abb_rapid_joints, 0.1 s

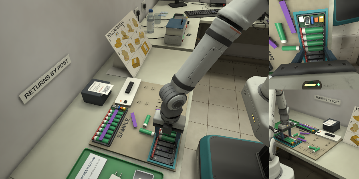R joints -29 40 108 0 32 126, 507 252 794, 0 0 -100, -99 11 0, 69. Torso joints 456. Base. Camera 515 664 1408, 20 -72 -66, -97 -23 -5
MoveAbsJ [-29.4,39.6,108.3,-0.2,32.1,125.7], vmax, fine, tool0;
g_MoveTo 68.8;
Set_torso [456.4];
Set_base [0.0,0.0,0.0];

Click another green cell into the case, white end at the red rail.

MoveAbsJ [-29.4,39.1,108.2,-0.1,32.6,125.7], vmax, fine, tool0;
g_MoveTo 49.8;
